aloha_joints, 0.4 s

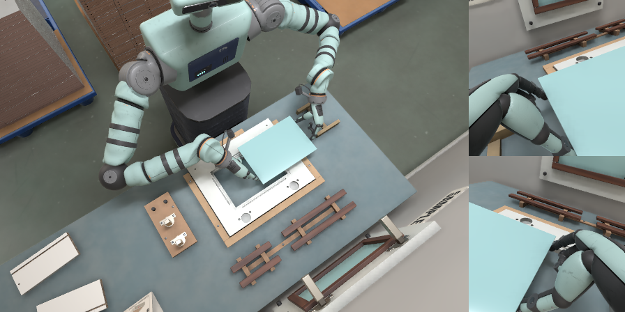R joints 55 60 -56 133 52 -71 118, 450 -68 46, -1 55 -84, 100 1 0, 57, tips 12 -6 102, 14 89 103, 5 37 63. L joints 22 63 -18 134 67 -68 87, 445 181 47, 1 -54 -84, -100 -1 0, 55, tips 12 10 103, 13 -78 106, 5 -37 63. Torso joints 188. Base. Camera 681 -288 1027, -29 19 -94, 55 83 0
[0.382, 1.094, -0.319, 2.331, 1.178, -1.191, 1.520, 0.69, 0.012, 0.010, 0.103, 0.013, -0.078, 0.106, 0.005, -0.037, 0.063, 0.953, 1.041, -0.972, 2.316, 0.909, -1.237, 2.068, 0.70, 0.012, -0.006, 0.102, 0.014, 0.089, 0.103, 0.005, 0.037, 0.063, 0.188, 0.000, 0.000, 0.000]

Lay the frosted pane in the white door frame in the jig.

[0.617, 0.827, -0.560, 2.311, 1.019, -1.472, 1.797, 0.50, 0.020, 0.006, 0.105, 0.013, -0.078, 0.107, 0.005, -0.037, 0.063, 0.837, 1.338, -0.906, 2.279, 0.970, -0.853, 1.778, 0.65, 0.016, -0.006, 0.102, 0.015, 0.079, 0.106, 0.005, 0.037, 0.063, 0.188, 0.000, 0.000, 0.000]
